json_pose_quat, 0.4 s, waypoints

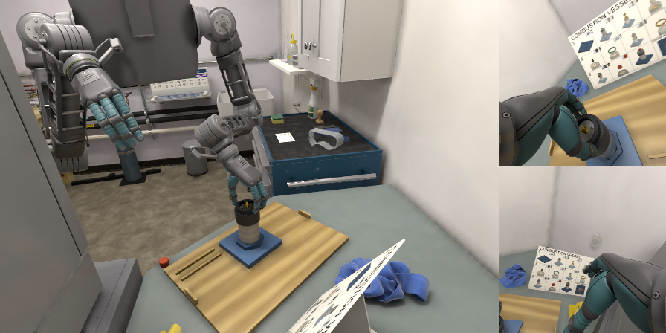R 467 -90 433, 12 31 -94, 99 3 14, 96, tips 15 -12 123, 21 106 124, 4 106 125, -13 107 122. L 425 147 163, 0 -1 -100, -83 -56 0, 56, tips 15 -7 125, 24 -77 126, 7 -79 126, -10 -40 65. Base. Camera 1035 -87 589, -84 34 -43, 41 91 -7
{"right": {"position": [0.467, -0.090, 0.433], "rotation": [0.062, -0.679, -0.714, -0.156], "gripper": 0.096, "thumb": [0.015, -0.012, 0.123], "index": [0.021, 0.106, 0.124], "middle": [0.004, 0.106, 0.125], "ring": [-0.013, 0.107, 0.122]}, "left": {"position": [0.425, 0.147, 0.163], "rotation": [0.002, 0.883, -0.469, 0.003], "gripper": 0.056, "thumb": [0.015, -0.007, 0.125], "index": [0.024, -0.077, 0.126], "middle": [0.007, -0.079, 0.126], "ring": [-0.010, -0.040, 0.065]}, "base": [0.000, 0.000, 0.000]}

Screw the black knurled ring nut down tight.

{"left": {"position": [0.424, 0.145, 0.162], "rotation": [0.002, 0.738, -0.675, 0.003], "gripper": 0.039, "thumb": [0.016, -0.022, 0.124], "index": [0.023, -0.068, 0.125], "middle": [0.006, -0.067, 0.123], "ring": [-0.010, -0.040, 0.060]}}
